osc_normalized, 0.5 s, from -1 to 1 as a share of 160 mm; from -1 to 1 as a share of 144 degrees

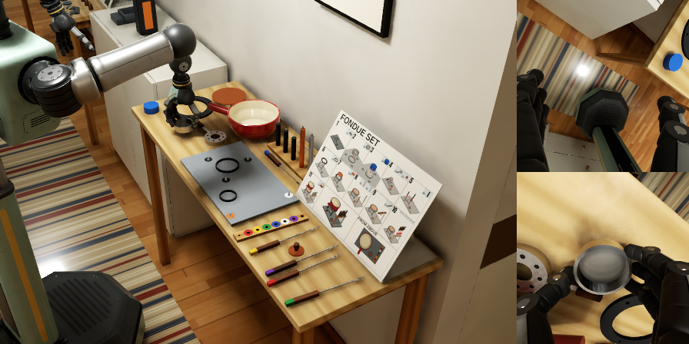R 568 -87 52, -1 4 -100, -35 93 4, 62, tips 0 -40 145, 23 33 146, 0 40 147, -23 32 146. L 485 423 200, 24 -24 -94, 18 -94 29, 126, tips 0 76 145, 23 -74 147, 0 -74 147, -23 -74 147. Base. Camera -517 -1547 1135, 57 57 -59, 70 -71 -1

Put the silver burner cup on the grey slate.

[-0.116, -0.760, 0.249, 0.003, 0.001, -0.102, 0.26, 0.000, 0.000, 0.000, 0.000, 0.000, 0.000, 0.000, 0.000, 0.000, 0.000, 0.000, 0.000, 0.000, -0.003, 0.001, 0.000, 0.000, 0.000, -1.00, 0.000, 0.000, 0.000, 0.000, 0.000, 0.000, 0.000, 0.000, 0.000, 0.000, 0.000, 0.000, 0.000, 0.000, 0.000]
